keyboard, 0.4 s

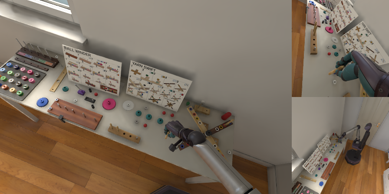R 215 857 267, 0 100 0, -52 0 86, 2, tips 17 36 124, 24 54 126, 6 53 125, -10 42 58, -22 41 53. Base. Camera 1058, 9 86 50, 100 -10 0

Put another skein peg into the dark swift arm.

> d89 s14 q7 x2 index -1 -1 0 middle 0 1 1
